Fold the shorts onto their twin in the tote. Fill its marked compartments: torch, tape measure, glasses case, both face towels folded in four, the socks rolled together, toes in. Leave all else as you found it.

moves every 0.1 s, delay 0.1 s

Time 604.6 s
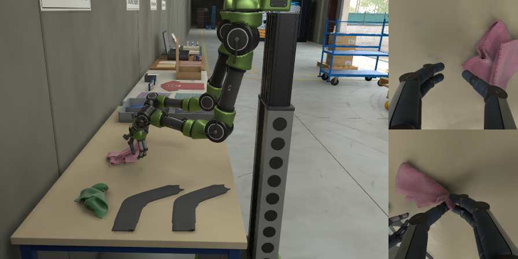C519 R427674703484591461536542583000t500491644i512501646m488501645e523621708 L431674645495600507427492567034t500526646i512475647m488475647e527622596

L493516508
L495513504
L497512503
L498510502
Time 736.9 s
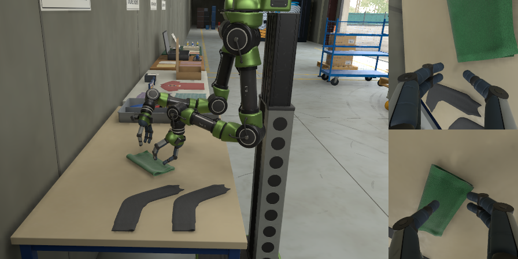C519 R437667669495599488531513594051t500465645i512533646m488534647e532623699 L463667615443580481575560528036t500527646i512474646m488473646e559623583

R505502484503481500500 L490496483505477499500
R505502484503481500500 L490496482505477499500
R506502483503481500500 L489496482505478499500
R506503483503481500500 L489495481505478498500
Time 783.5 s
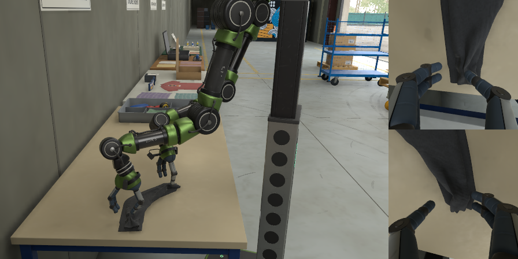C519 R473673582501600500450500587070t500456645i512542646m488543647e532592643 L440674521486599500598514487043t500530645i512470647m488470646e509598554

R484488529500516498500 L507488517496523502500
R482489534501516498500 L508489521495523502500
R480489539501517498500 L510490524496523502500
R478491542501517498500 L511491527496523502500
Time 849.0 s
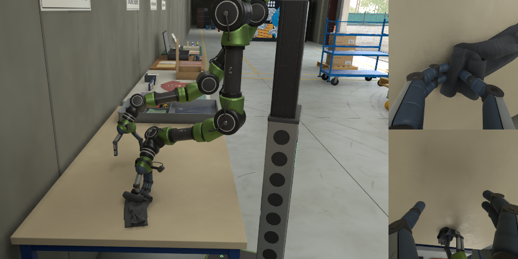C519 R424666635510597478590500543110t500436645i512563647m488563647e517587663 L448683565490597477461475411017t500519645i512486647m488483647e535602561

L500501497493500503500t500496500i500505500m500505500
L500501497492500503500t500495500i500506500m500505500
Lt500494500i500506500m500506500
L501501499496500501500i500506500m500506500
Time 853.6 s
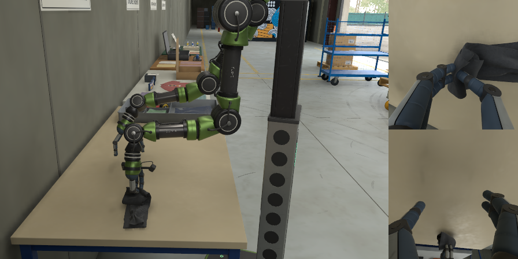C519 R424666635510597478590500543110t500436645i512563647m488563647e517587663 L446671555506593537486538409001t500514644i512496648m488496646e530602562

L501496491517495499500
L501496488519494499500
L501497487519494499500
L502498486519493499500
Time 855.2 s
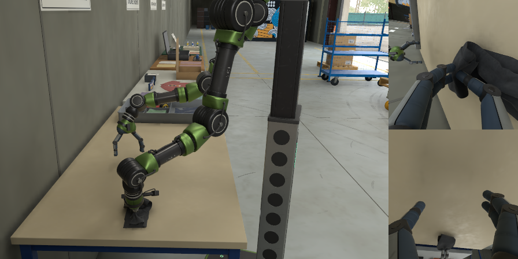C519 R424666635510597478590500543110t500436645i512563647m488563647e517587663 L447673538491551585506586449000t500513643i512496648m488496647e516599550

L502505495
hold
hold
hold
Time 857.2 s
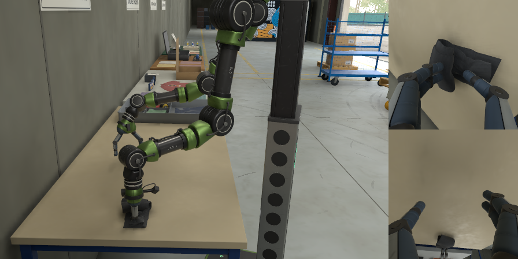C519 R424666635510597478590500543110t500436645i512563647m488563647e517587663 L448676527494584553511554416037t500528646i512474647m488473647e522601556

L503498485479500497500
L504499486479500497500
L503499487480500497500
L503499489483500497500
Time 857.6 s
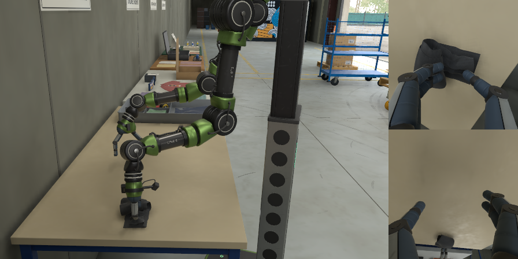C519 R424666635510597478590500543110t500436645i512563647m488563647e517587663 L449676521497595531512531406036t500527646i512474647m488473647e525601559

L502499493489500498500
hold
L501500499498500500500
hold
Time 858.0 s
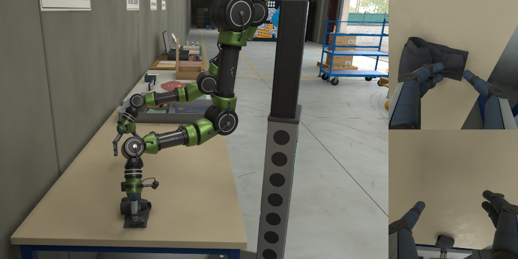C519 R424666635510597478590500543110t500436645i512563647m488563647e517587663 L450676518498599516513516402036t500527646i512474647m488473647e526601560

L501499501
hold
hold
hold
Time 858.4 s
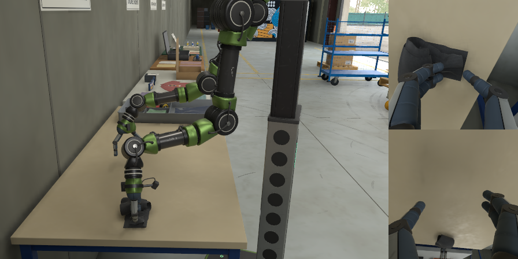C519 R424666635510597478590500543110t500436645i512563647m488563647e517587663 L449676518498599516512516402036t500527646i512474647m488473647e526601560

hold
L504498501499500501500t500503500i500497500m500498500
L508496502498500502500t500511500i500489500m500489500
L513493504496500503500t500516500i500484500m500484500
L517491506495501505500t500513500
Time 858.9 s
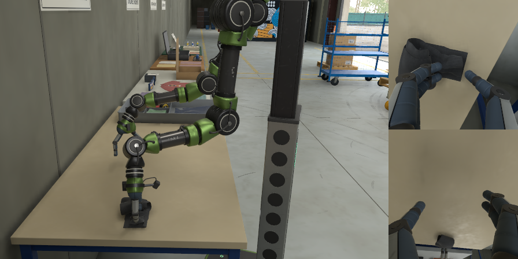C519 R424666635510597478590500543110t500436645i512563647m488563647e517587663 L451676518497599515512515402049t500534646i512468647m488468647e527601561

L522490509494501506500i500492500
L525490512493502508500
L527493515492502509500
L527496518492503510500
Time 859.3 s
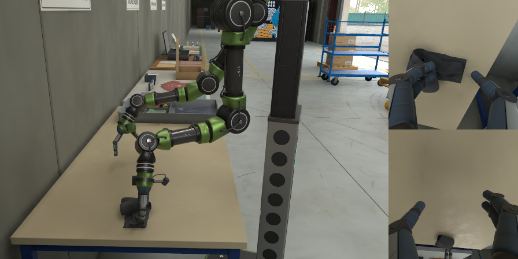C519 R424666635510597478590500543110t500436645i512563647m488563647e517587663 L457673520490599508510509401069t500543646i512458647m488458647e538601565

L527499520494504510500
L525502521495504510500
L522504522497504510500
L516504517498503508500
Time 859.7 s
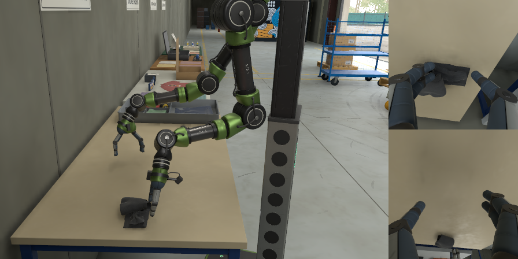C519 R424666635510597478590500543110t500436645i512563647m488563647e517587663 L465673526479598502505503400069t500544646i512457647m488458647e554599571

hold
L504501504
hold
hold
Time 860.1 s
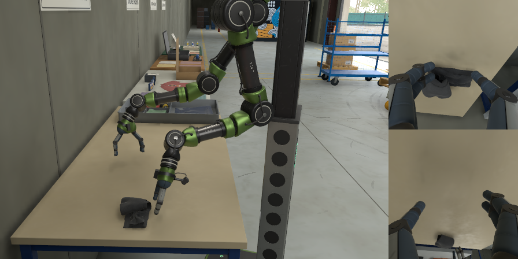C519 R424666635510597478590500543110t500436645i512563647m488563647e517587663 L468674529474596502503502400069t500544646i512457647m488458647e561596573

hold
hold
L499497498500500498500t500492500i500508500m500508500
L497495494500499496500t500488500i500512500m500512500
L492492490500498492500t500488500i500512500m500512500
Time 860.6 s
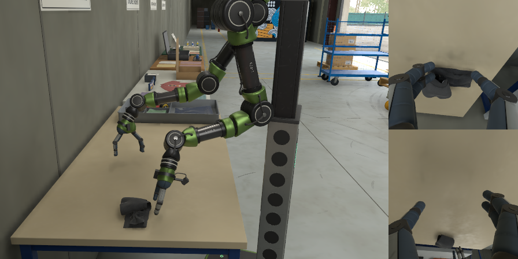C519 R424666635510597478590500543110t500436645i512563647m488563647e517587663 L468674529474597502503503400066t500542646i512459647m488459647e561596573

L488491486500496489500t500496500i500503500m500503500
L482489484500495485500t500491498i500507499m500506499
L477489485500494482500t500496500i500504500m500503500
L471491490499494484500t500496500i500505500m500505500
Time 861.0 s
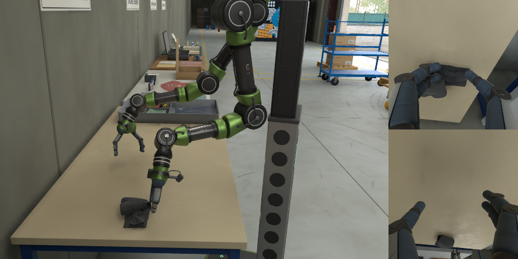C519 R424666635510597478590500543110t500436645i512563647m488563647e517587663 L465671525485599500507502400045t500531645i512469647m488469646e553599570

L468494496498496488500t500494499i500505499m500505499
L466498501497498493500t500483495i500513497m500513497
L467501504496499497500t500501500i500501500m500501500
L474507507i500497501
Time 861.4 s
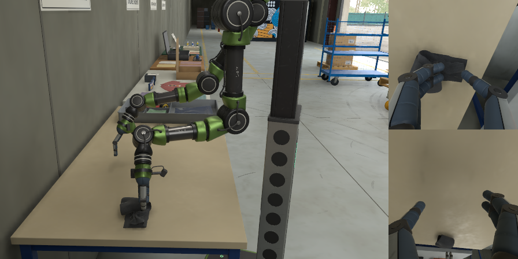C519 R424666635510597479590500543110t500436645i512563647m488563647e517587663 L455669523500600498512498401027t500521644i512477645m488477645e536602564

L483511508498500500500
L491513507499500500500t500504501m500497501
L496512506
L499508505
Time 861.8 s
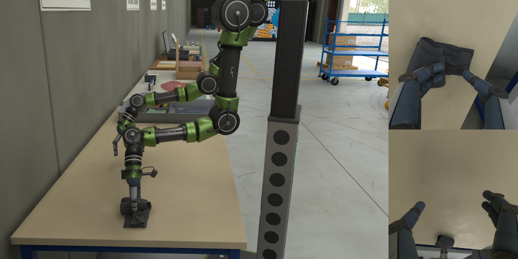C519 R424666635510597478590500543110t500436645i512563647m488563647e517587663 L448672525501600495512495401035t500526645i512475646m488475646e529602562

L500504506500501500500
L500501507
L499500510500502500500
L499500513500502501500
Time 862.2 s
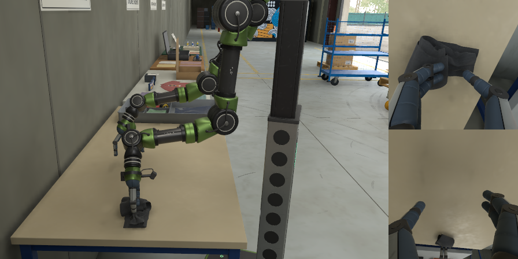C519 R424666635510597478590500543110t500436645i512563647m488563647e517587663 L447675527501600494512494401035t500527645i512475646m488474647e528601562

L498500515500503501500
L498499516500503500500
L497499517500503500500
L496499517500504500500
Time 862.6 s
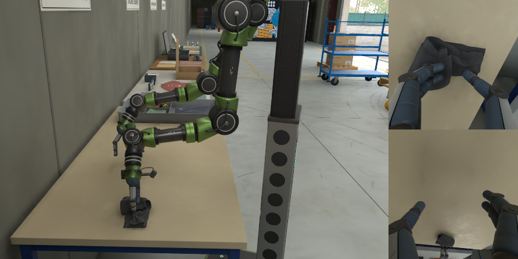C519 R424666635510597478590500543110t500436645i512563647m488563647e517587663 L446675531501600494509494401035t500527645i512475646m488474647e528602562

L495500517500505500500
L495500516500506500500
L495500516500506500500
L495499516500506500500
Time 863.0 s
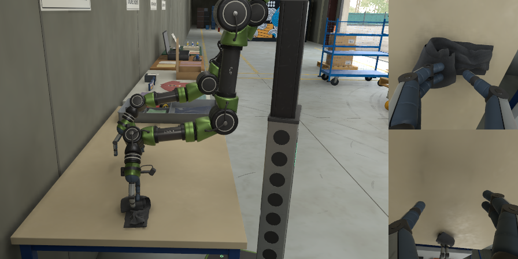C519 R424666635510597478590500543110t500436645i512563647m488563647e517587663 L445675537501600494504494400035t500527645i512475646m488474647e528602562

L495499516500506500500
L494499516500507501500
L494500516501507501500
L493500516501507500500
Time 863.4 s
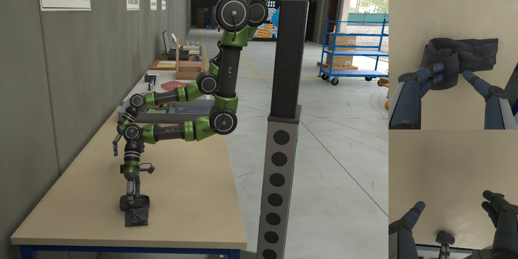C519 R424666635510597478590500543110t500436645i512563647m488563647e517587663 L443675542500600494497494400035t500527645i512475646m488474647e528602563

L493500515500507500500
L492500515500508500500
L492500514500508500500
L491500514500508500500
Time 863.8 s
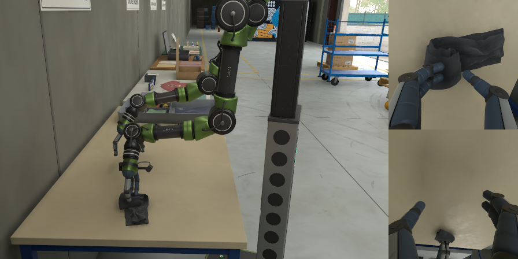C519 R424666635510597478590500543110t500436645i512563647m488563647e517587663 L441675547500600494489494401035t500527645i512475646m488474647e527601563

L491500514500508500500
L491500513500508500500
L493500511500507500500
L494500508500505501500
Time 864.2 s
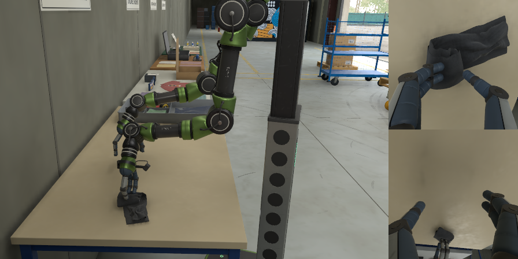C519 R424666635510597478590500543110t500436645i512563647m488563647e517587663 L438676552499600494479494402035t500527645i512475646m488474647e525601563

L496500506500503501500
hold
L500500502500501500500
hold
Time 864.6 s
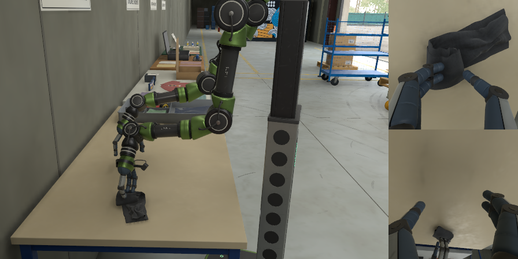C519 R424666635510597478590500543110t500436645i512563647m488563647e517587663 L436676554499600494475494403035t500527645i512475646m488474647e525601564

hold
L501499500
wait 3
L501493500t500502500i500498500m500498500
L501487501500500501500t500510500i500489500m500490500
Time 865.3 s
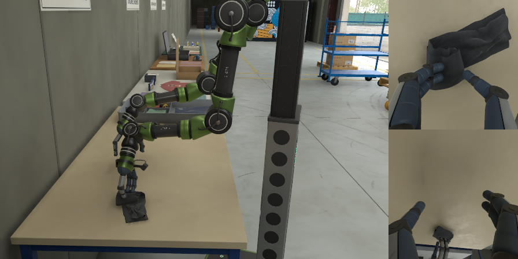C519 R424666635510597478590500543110t500436645i512563647m488563647e517587663 L436676554499600494474494404036t500527645i512475646m488474647e524601564

L502484501501499503500t500518500i500481500m500482500
L503486501501498507500t500519500i500480500m500481500
L504491501501496512500
L505495501501494517500
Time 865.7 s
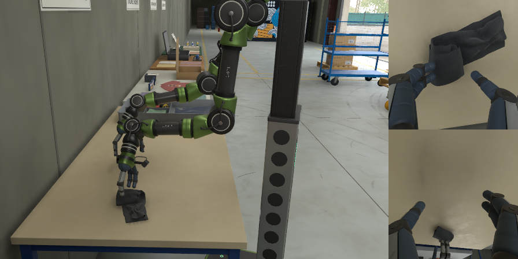C519 R424666635510597478590500543110t500436645i512563647m488563647e517587663 L436672554495600495476494403072t500545646i512456647m488456647e527601563

L508498501501493519500i500498500
L509499501501492520500
L511500502501492520500m500499500
L512501503501493521500
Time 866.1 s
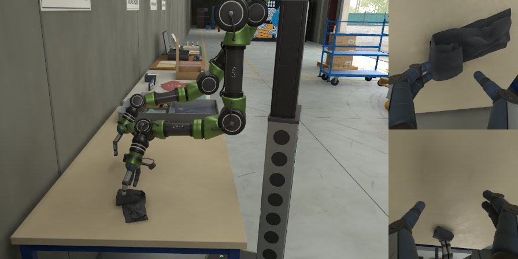C519 R424666635510597478590500543110t500436645i512563647m488563647e517587663 L437671554475597496485492401079t500549645i512452647m488453647e537601562

L514502503501493521500
L515502504501493521500
L517502504501493520500
L518503504501493520500
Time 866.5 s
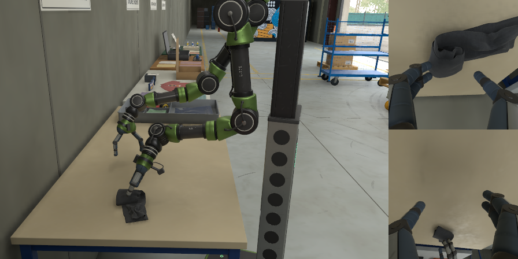C519 R424666635510597478590500543110t500436645i512563647m488563647e517587663 L441672555453588495495492400079t500549645i512452647m488452647e548600559

L520504504501492520500
L521506505501492521500
L523507506501492521500
L524507506501493520500
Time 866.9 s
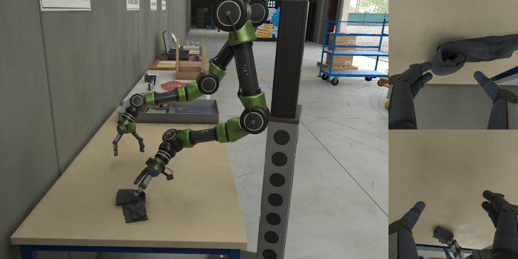C519 R424666635510597478590500543110t500436645i512563647m488563647e517587663 L447673556435576492506494400079t500549645i512452647m488452647e557598555

L522506505501494519500
L520505504501495516500
L516505503501496513500
L512504503501497509500
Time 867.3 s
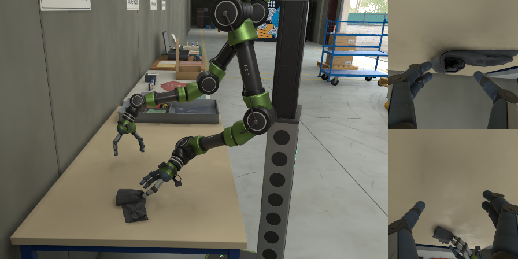C519 R424666635510597478590500543110t500436645i512563647m488563647e517587663 L454675557422561488514498401079t500549645i512452647m488452647e560596549

L507502502500498506500
hold
L502499501500499501500
hold
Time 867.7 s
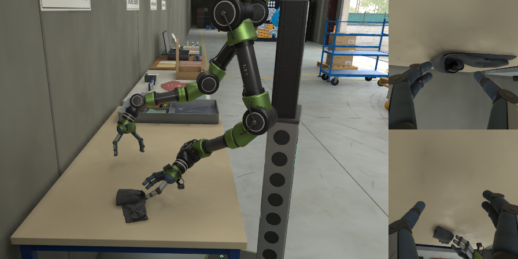C519 R424666635510597478590500543110t500436645i512563647m488563647e517587663 L456676558418556486516499401079t500549645i512452647m488452647e560596546

hold
hold
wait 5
L501497499500500498500
L501495499500500495500
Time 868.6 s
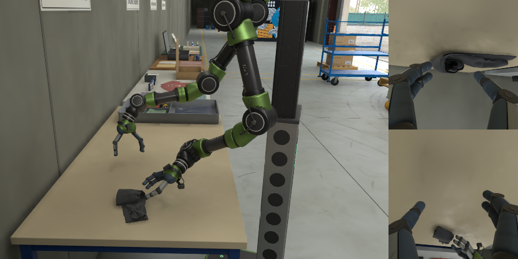C519 R424666635510597478590500543110t500436645i512563647m488563647e517587663 L456676558418556486516500401079t500549645i512452647m488452647e559596546

L500492498501499491500
L499490498502498488500
L498488497502497484500
L497487496502497481500
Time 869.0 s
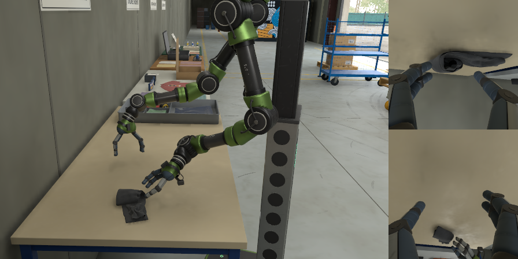C519 R424666635510597478590500543110t500436645i512563647m488563647e517587663 L455673557425564486518499402079t500549645i512452647m488452647e561596547

L495488496502497479500
L494489497503498478500
L493490497503497478500
L491491497502497478500
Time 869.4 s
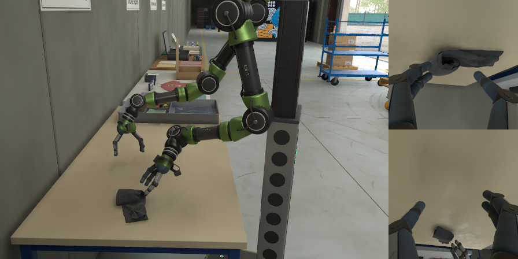C519 R424666635510597478590500543110t500436645i512563647m488563647e517587663 L454670556442580485520496402079t500549645i512452647m488452647e559597551

L491493497502497478500
L490495498502497478500
L489496498502497478500
L488497498502497478500
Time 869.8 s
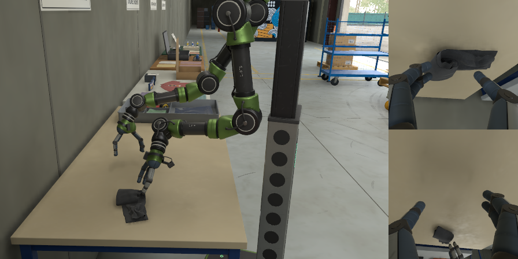C519 R424666635510597478590500543110t500436645i512563647m488563647e517587663 L451669555465592484522492403079t500549645i512452647m488452647e550600557

L487497499503497478500
L486498499503497478500
L484498499503496479500
L482501500502495482500
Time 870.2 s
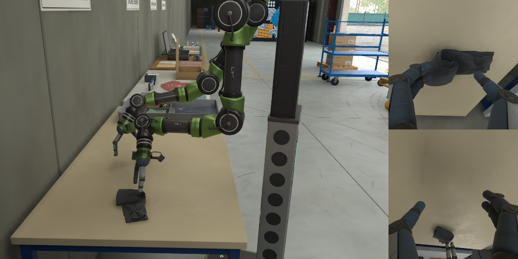C519 R424666635510597478590500543110t500436645i512563647m488563647e517587663 L447668555489598486522488403079t500549645i512452647m488452647e535602562

L476506500501492488500
L472513501501490494500
L477517501500491498500
L487519500500492499500
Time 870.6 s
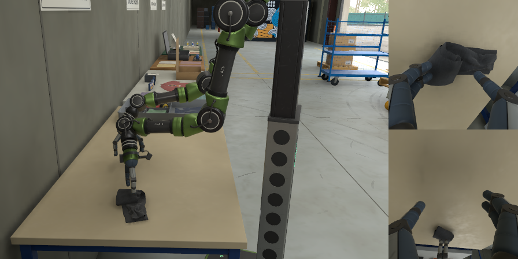C519 R424666635510597478590500543110t500436645i512563647m488563647e517587663 L439671555504599486529486405079t500549645i512452647m488452647e518600565

L497518498500494500500
L503515496500495500500
L506510493500495501500
L508505490500495501500
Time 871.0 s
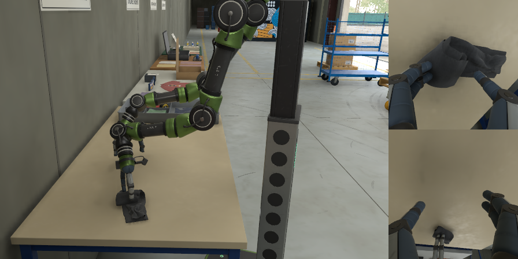C519 R424666635510597478590500543110t500436645i512563647m488563647e517587663 L438677554506599487536485408079t500549645i512452647m488452647e510599566

L510502487500495501500
L511500486500496500500
L511500486500496500500
L511499486500496500500
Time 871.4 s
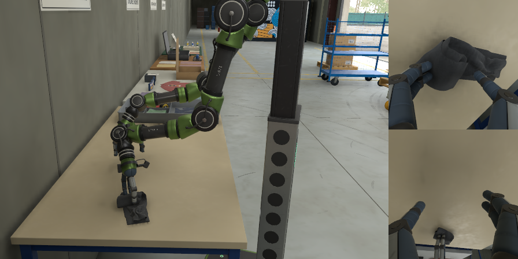C519 R424666635510597478590500543110t500436645i512563647m488563647e517587663 L440678550506599487540486410079t500549645i512452647m488452647e512599565

L511499486500496500500
L511499486500497500500
L511499486499497500500
L511499486499497500500
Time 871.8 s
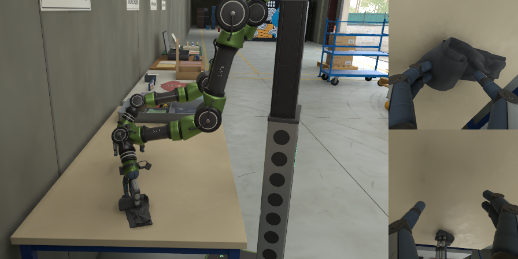C519 R424666635510597478590500543110t500436645i512563647m488563647e517587663 L443678545506599488544486411079t500549645i512452647m488452647e514600564

L510499488499497500500
L509499489500497500500
L507500492
L506500494
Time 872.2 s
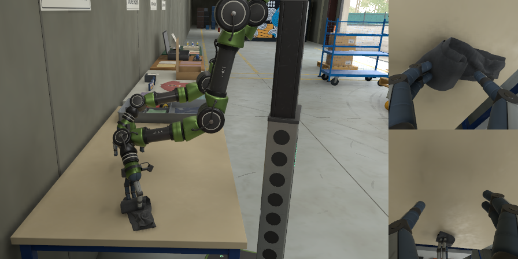C519 R424666635510597478590500543110t500436645i512563647m488563647e517587663 L446678541507599488547486413079t500549645i512452647m488452647e517600563

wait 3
L501499500
hold
hold
L501497500t500495500i500505500m500505500
L501495500
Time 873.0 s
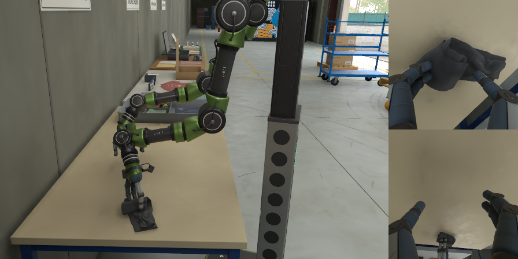C519 R424666635510597478590500543110t500436645i512563647m488563647e517587663 L447678540507599488548486413079t500549645i512452647m488452647e518600563

L501492501t500495500i500505500m500505500
L501490501i500502500m500502500
L501489501499503500500t500490499i500508499m500508499
L501491502499508500500t500496500i500503500m500503500
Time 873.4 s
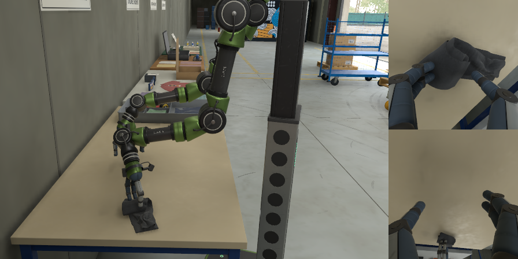C519 R424666635510597478590500543110t500436645i512563647m488563647e517587663 L447676540507599488548486413069t500543645i512457647m488457647e518601563

L501494504498513499500t500501500i500501500m500501500
L501497507498517499500
L501500510497519499500
L500501514497520500500i500499500m500499500
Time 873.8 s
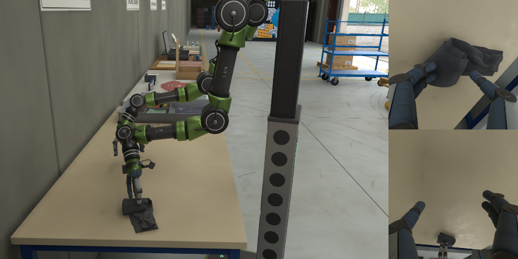C519 R424666635510597478590500543110t500436645i512563647m488563647e517587663 L447674541506599485537484409064t500541645i512460646m488460646e521601563

L500502517497520500500
L500503519498519500500
L499504519498518500500
L500504518498515499500
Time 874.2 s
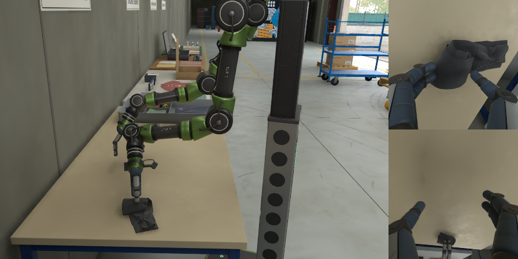C519 R424666635510597478590500543110t500436645i512563647m488563647e517587663 L446675545503598481516481403065t500542645i512460646m488459646e525601563

L499504515498512500500
L500503512499509500500
L500502508
hold
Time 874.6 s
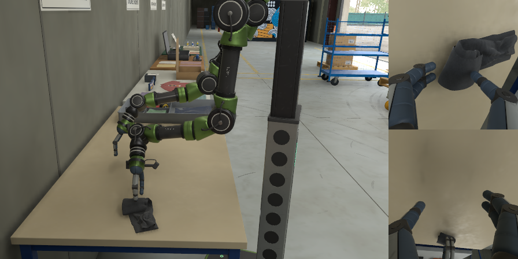C519 R424666635510597478590500543110t500436645i512563647m488563647e517587663 L446676551500598479501479402065t500542645i512460646m488459646e528601563

hold
hold
L502500500
L502502500
L502504500499500500500
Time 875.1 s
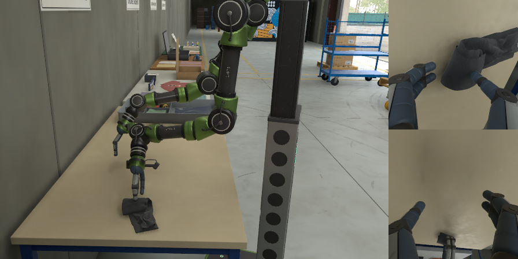C519 R424666635510597478590500543110t500436645i512563647m488563647e517587663 L446677552500598479499479402065t500542645i512460646m488459646e528601563

L502506500
L501507500498500500500
L502509500498500500500
L502509500497500500500
